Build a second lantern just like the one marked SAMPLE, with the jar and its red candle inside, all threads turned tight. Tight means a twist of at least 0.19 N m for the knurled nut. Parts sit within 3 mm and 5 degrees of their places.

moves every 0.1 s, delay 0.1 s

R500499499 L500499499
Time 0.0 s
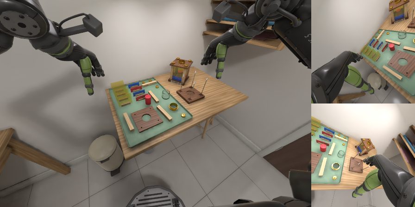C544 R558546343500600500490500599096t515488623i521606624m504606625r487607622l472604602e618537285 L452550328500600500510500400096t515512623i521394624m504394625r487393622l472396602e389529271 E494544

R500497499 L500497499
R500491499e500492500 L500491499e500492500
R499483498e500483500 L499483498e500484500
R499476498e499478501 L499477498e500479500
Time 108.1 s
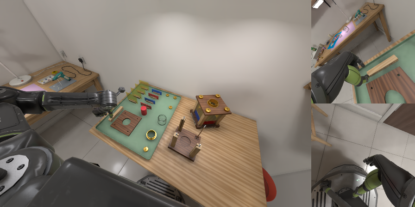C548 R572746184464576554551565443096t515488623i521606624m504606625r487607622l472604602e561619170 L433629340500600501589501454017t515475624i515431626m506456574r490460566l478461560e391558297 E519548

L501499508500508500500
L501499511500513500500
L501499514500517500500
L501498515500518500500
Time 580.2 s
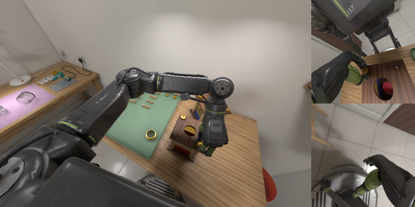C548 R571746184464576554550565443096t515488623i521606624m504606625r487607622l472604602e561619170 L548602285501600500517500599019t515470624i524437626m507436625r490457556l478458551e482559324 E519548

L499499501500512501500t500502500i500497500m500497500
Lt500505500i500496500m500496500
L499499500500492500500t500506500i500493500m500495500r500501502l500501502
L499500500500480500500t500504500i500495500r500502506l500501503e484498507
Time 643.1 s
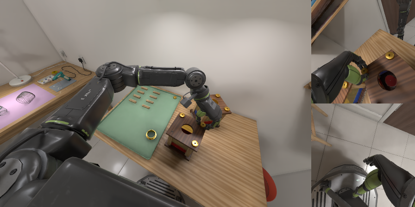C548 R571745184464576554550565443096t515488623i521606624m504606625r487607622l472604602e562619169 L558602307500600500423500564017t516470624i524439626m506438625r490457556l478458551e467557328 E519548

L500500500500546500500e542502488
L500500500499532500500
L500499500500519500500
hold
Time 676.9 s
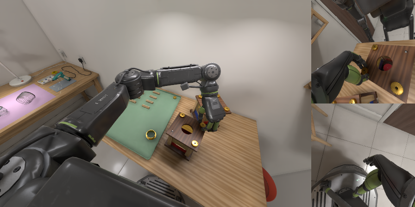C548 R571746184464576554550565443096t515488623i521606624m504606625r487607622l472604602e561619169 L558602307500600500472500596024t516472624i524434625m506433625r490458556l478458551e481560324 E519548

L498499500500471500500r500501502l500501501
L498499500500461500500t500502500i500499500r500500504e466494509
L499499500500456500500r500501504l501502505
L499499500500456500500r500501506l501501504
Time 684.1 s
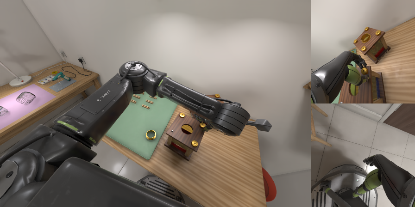C548 R571746184464576554550565443096t515488623i521606624m504606625r487607622l472604602e561619170 L558602307501600500484500401025t515473625i524433626m507433626r490460566l479461560e488551322 E519548

Lt501488496i499506498m500506497r500500498l500500499
Lt502483495i499508498m499509497r500500497l501500497
L499499501500504500500t501488497i499505499m499506498
L499499501500514500500t501484495i499507498m499508497r500500497l501499497
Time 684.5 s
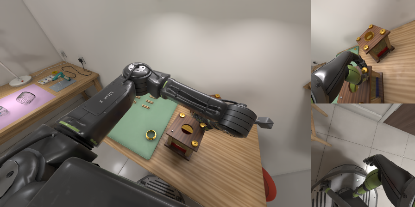C548 R571746184464576554550565443096t515488623i521606624m504606625r487607622l472604602e561619170 L558602307500600500491500400018t515469624i524436625m507435625r490460564l479461558e490552321 E519548

L498499501500525500500t501482494i499508498m500509497r500500497l501500497e479494509
L498499501499537500500t501483495i499507498m500508497l500500498
L498499501499544500500t501482494i499508498m500509497r500500497l500500498
L498499501499546499500t500481494l500500498e459500512
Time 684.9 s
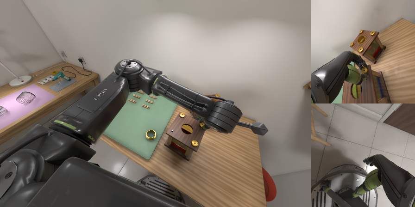C548 R571746185464576554550565443096t515488623i521606624m504606625r487607622l472604602e561619170 L558602307499600500457500410017t516469624i524437625m506436625r490460561l479461555e481550325 E519548

L498500500500546499500
L498500500500547499500t499483494r500499498l500499498
L499499500499547500500t499486495m500507497
L499499501499543500500t499488496i499506498m500506497r500499498e482496501
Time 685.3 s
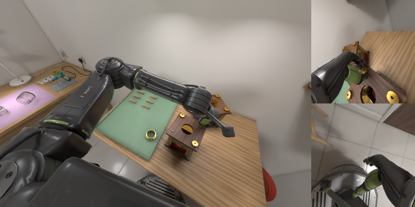C548 R571746184464576554550565443096t515488623i521606624m504606625r487607622l472604602e561619170 L558602307499600501409500459017t516468624i524437625m506436625r490460559l479460553e466551329 E519548

L499500501499540499500t499489497l500499499
L499499500499538499500m500506498r499499499
L499499500499539499500t499486496i499506498m500507498l500499499
L499499501499541499500i499507498r499499499
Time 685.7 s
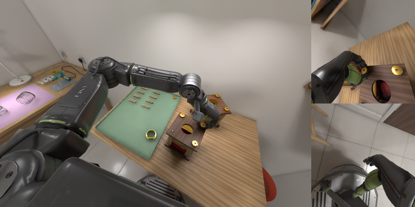C548 R571746184464576554550565443096t515488623i521606624m504606625r487607622l472604602e561619170 L558602307499600500402499519018t516469624i524437625m506436625r490459557l478459551e461552329 E519548

L499499501500544500500i499506498r500498499
L499499500500546500500t499487496
L500499500500546500500e537508491
L500499500500540499500t500493498i499503499m500504498r500501500
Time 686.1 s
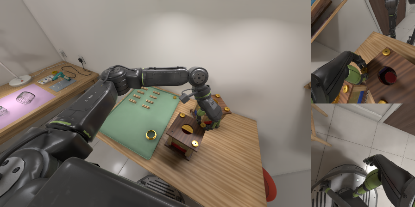C548 R571746184464576554550565443096t515488623i521606624m504606625r487607622l472604602e561619169 L557602307499600500434499575017t515469624i524437625m506436625r490457556l478458551e470560327 E519548

L499499499500528499500t500499500i500500501m500501500r500501500
L499499499500515500500t500501500i500498500m500498500
L499499500501506500500t500503500i500496500m500495500
Lt500505500i500494500m500493500r500501502l500501501
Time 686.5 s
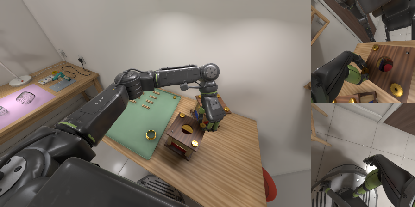C548 R571746184464576554550565443096t515488623i521606624m504606625r487607622l472604602e561619170 L557602307500600499472501596020t516471625i524436625m506436625r490458556l478458551e481561324 E519548

Lt499505499m500496500r500501504l501503503
Lt500503500l501502505
Lt500501500r500501507
Lr500501505l500500502
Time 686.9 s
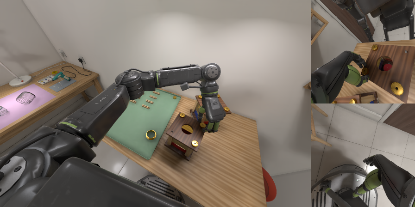C548 R571746184464576554550565443096t515488623i521606624m504606625r487607622l472604602e561619170 L558602307500600500473500596031t515476624i524431625m506430625r490459559l479461554e481561324 E519548

Lm501500500r500501505l500499503
hold
Ll500500503
L498500500
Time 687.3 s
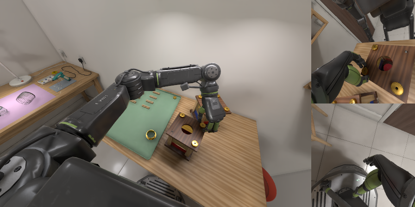C548 R571746184464576554550565443096t515488623i521606624m504606625r487607622l472604602e561619170 L558602307500600500473500596031t515476624i524431625m506430625r490460565l478460557e481561324 E519548

hold
hold
hold
L499499501500488500500e489497504
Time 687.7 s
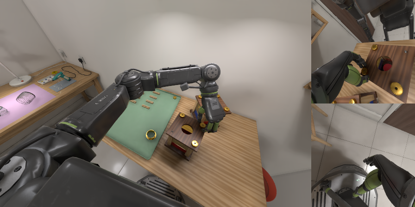C548 R571746184464576554550565443096t515488623i521606624m504606625r487607622l472604602e561619170 L557603307500600500473500596031t515476624i524431625m507430625r490460566l478461559e481561324 E519548

L498499501500475500500
L498499501500465500500
L498499500500458500500e465493509
L499499499500456500500
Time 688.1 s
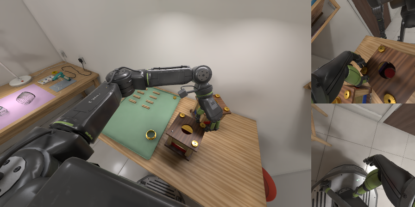C548 R571746184464576554550565443096t515488623i521606624m504606625r487607622l472604602e561619170 L557603308499600501436499577031t515476624i524431625m507430625r490460566l478461559e472560327 E519548

L499499499500456499500
L500498499500458499500e481477502
L499498499499461499500
L499499499499462500500e497486500
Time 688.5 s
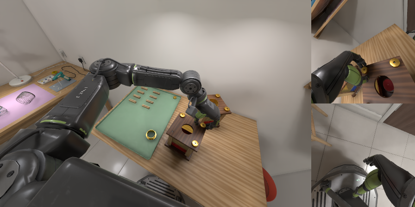C548 R571745184464576554550565443096t515488623i521606624m504606625r487607622l472604602e561619169 L557602307500600501403500524031t515476624i524431625m507430625r490460566l478461559e461552329 E519548

L500500500500462500500
L501500500500461500500
L500499500500458500500
L500499500500455500500
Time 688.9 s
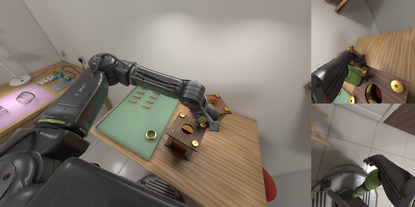C548 R571745184464576554550565443096t515488623i521606624m504606625r487607622l472604602e561619169 L557602307500600500406500466031t515476624i524431625m507430625r490460566l478461559e463548329 E519548

L501499500500453500500
L501499500500453501500e543496489
L500499501500453501500
L500499501501455501500t500495500i500505500m500505500
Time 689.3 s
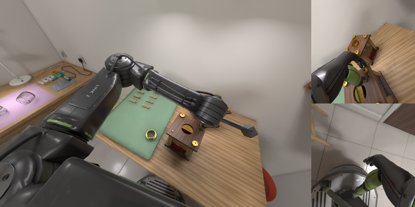C548 R571746184464576554550565443096t515488623i521606624m504606625r487607622l472604602e561619169 L558602307500600499449500414031t515476624i524431625m507430625r490460566l478461559e477547326 E519548

L499500500501466501500
L499500500500480501500t500495500i500505500m500505500
L498500501499491501500t500496499m500502499
Lt501484495i499507498m499507497r500500498l501500499
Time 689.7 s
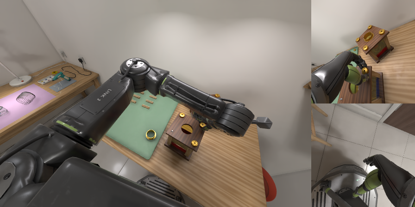C548 R571746184464576554550565443096t515488623i521606624m504606625r487607622l472604602e561619170 L558602307500600500489500401022t515472625i524436625m507435625r490460566l478461559e489548321 E519548

L499499500500499500500t503473489i498513495m499513494r500500497l501500497
L499499501500502500500t503470487i497515494m499514494
L499499501500512500500t503471489i498515495r500500497e491494504
L499499501500523500500t502479493i498511497m500510497r500500497l501499498
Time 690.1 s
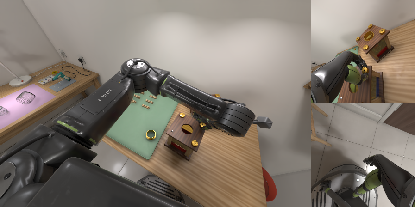C548 R571746184464576554550565443096t515488623i521606624m504606625r487607622l472604602e561619170 L558602307500600500487500401016t515468623i523437625m506437624r490460563l479461556e489549321 E519548

L498499501500534500500m500509497l501499498
L498499501500542500500t501483495i498509498m500507498r500500497l500500498
L498500501499546499500t500487496i499507498m500505498l500500498e459499512
L498500500499547499500t499488496i499507498r500499497l500500498
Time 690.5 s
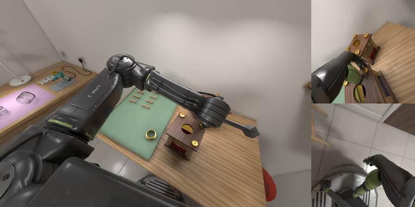C548 R571746184464576554550565443096t515488623i521606624m504606625r487607622l472604602e561619170 L558602307499600500437500422017t516469624i524436626m506437625r490460560l479460554e478547326 E519548

L498500500499546500500t499489497i499506498m500504498l500499498
L498500500499546500500t499490497
L498500500499543499500t499489497i499508497m500506498r499499499l500499499e480498502
L498499500499539499500t499487496i499509497l500499499
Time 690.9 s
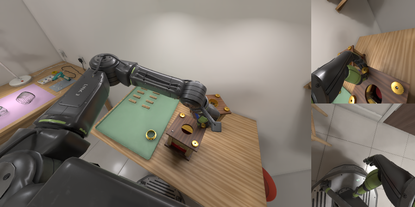C548 R571746184464576554550565443096t515488623i521606624m504606625r487607622l472604602e561619169 L557602307499600500402499480018t516469624i524436625m506436625r491459557l479459552e463548329 E519548

L498499500499537499500t500485495i499510497m500508497r499499499
L498499500499538499500t500484495i498511497r500499499
L498499500499539500500r500498499
L498499500499541500500
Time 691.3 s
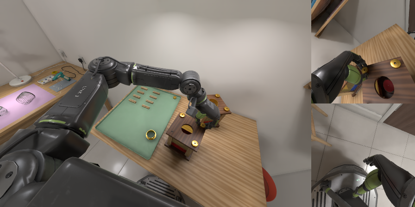C548 R571746184464576554550565443096t515488623i521606624m504606625r487607622l472604602e561619170 L557602307500600501407500536017t515468624i524436625m506436625r490458556l478458551e461551329 E519548

L498499500499544500500t500486495
L498499500500547500500t500489496i499509497m500507497
L498499499500545500500t500494498i499505498m500504498
L498499499500533500500t500498500i500502500m500501500
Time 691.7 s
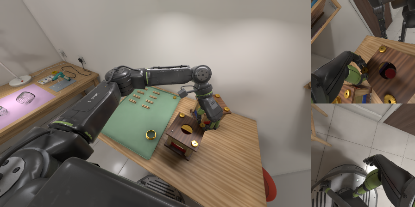C548 R571746184464576554550565443096t515488623i521606624m504606625r487607622l472604602e561619169 L557602307500600500448500586017t515469624i524436625m506436625r490457556l478458551e472559327 E519548

L498499499500520500500t499500500i500498500m500498500
L498499500500509500500t499502500i500496501m500496501
L498499500500503500500t499504500i500494500m500495500
hold
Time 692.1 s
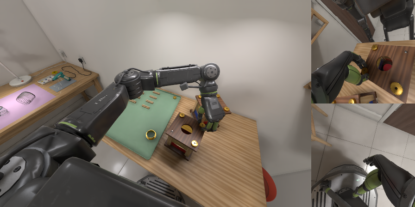C548 R571746184464576554550565443096t515488623i521606624m504606625r487607622l472604602e561619170 L557602307500600499472500596023t516471624i524434626m506433625r490457556l478458551e481560324 E519548

Lr500501502l500501501
Lt500502500r500503503l501502503
Lt500502500r500503505l501502506
L499499500500498500500r500501506l500500504
